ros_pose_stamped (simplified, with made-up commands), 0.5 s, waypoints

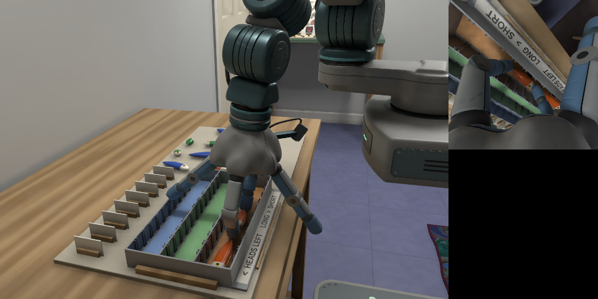R 370 296 31, 11 0 -99, 2 100 0, 54, tips 0 -37 157, 120 0 142, 0 36 157, -120 0 142. Base. Camera 235 796 370, 28 -88 -39, -96 -29 -4
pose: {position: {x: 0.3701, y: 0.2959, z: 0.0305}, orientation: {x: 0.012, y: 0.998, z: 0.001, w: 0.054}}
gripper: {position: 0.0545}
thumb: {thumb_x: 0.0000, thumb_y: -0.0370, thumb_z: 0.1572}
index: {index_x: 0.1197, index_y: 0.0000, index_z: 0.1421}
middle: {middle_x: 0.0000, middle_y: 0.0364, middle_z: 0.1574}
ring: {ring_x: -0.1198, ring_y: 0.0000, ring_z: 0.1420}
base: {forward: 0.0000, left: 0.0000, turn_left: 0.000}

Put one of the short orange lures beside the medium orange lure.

pose: {position: {x: 0.3698, y: 0.2956, z: 0.0305}, orientation: {x: 0.012, y: 0.998, z: 0.001, w: 0.054}}
gripper: {position: 0.0647}
thumb: {thumb_x: 0.0000, thumb_y: -0.0428, thumb_z: 0.1574}
index: {index_x: 0.1202, index_y: 0.0000, index_z: 0.1419}
middle: {middle_x: 0.0000, middle_y: 0.0410, middle_z: 0.1576}
ring: {ring_x: -0.1203, ring_y: 0.0000, ring_z: 0.1418}
